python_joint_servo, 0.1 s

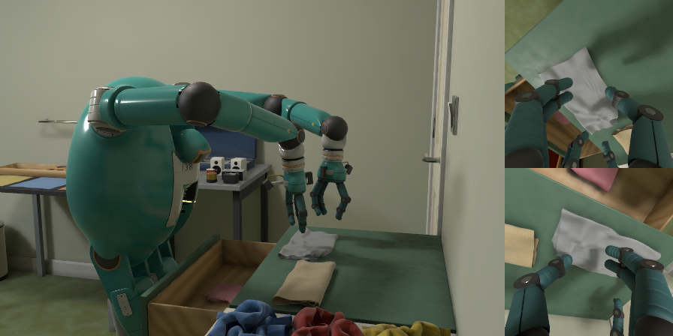R joints 94 49 -92 96 93 -64 -49, 486 -107 900, 8 10 -99, -42 91 5, 48, tips 0 -33 145, 12 32 146, -12 31 146. L joints 91 24 -78 56 -87 82 16, 549 19 902, -3 -5 -100, 82 -57 0, 47, tips 0 33 145, 12 -31 146, -12 -32 146. Torso joints 487. Base. Camera 758 -1509 1299, -27 95 -17, 96 27 -1
right.servo_j([1.635, 0.858, -1.605, 1.667, 1.616, -1.123, -0.864])
right.gripper.move(0.048)
right.move_thumb(0.000, -0.033, 0.145)
right.move_index(0.012, 0.032, 0.146)
right.move_middle(-0.012, 0.031, 0.146)
left.servo_j([1.585, 0.412, -1.366, 0.985, -1.517, 1.426, 0.276])
left.gripper.move(0.047)
left.move_thumb(0.000, 0.033, 0.145)
left.move_index(0.012, -0.031, 0.146)
left.move_middle(-0.012, -0.032, 0.146)
torso.move(0.487)
base.move(0.000, 0.000, 0.000)

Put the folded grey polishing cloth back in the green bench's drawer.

right.servo_j([1.639, 0.857, -1.611, 1.691, 1.592, -1.116, -0.796])
right.move_middle(-0.012, 0.032, 0.146)
left.servo_j([1.589, 0.389, -1.365, 0.954, -1.516, 1.431, 0.181])
left.gripper.move(0.048)
left.move_thumb(0.000, 0.034, 0.145)
left.move_index(0.012, -0.032, 0.146)
